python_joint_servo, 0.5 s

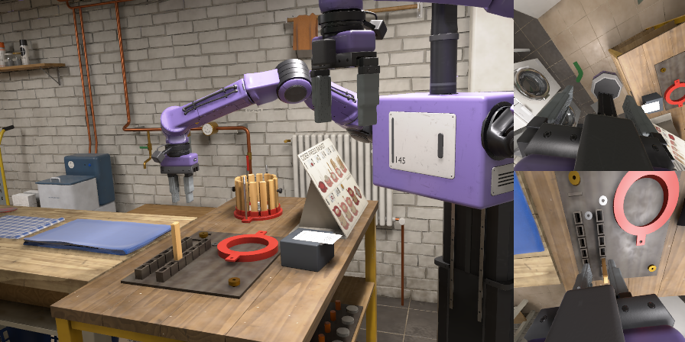R joints 120 -7 -47 70 70 -84 118, 581 -435 190, 0 0 -100, -69 72 0, 32. L joints 149 22 39 70 4 -117 65, 537 210 436, 0 0 -100, 0 -100 0, 94. Torso joints 828. Base. Camera 1006 772 494, -48 -86 -19, -87 49 -6
right.servo_j([2.100, -0.122, -0.820, 1.218, 1.214, -1.458, 2.054])
right.gripper.move(0.032)
left.servo_j([2.607, 0.383, 0.689, 1.223, 0.075, -2.047, 1.132])
left.gripper.move(0.094)
torso.move(0.828)
base.move(0.000, 0.000, 0.000)

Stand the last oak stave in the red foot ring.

right.servo_j([1.988, -0.145, -0.791, 1.029, 1.255, -1.498, 2.310])
left.servo_j([2.608, 0.383, 0.689, 1.226, 0.074, -2.046, 1.132])
